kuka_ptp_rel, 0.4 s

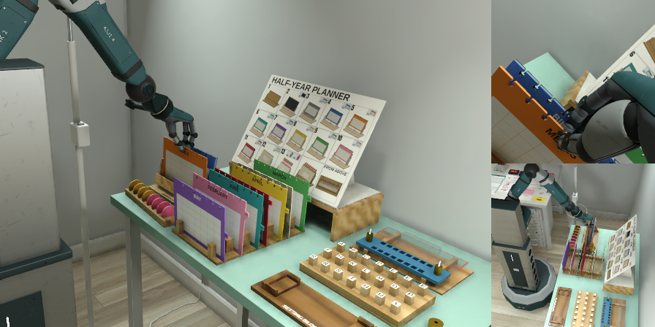R joints 87 27 118 -10 -2, 101 -564 167, -2 -15 -99, 8 -99 15, 0, tips 14 42 124, 21 53 125, 4 53 125. Torso joints 674. Base. Camera -1009 163 603, 71 -62 -34, -64 -76 5

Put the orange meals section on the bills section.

PTP_REL {A1 0.06, A2 1.12, A3 -1.25, A4 0.15, A5 -0.03}
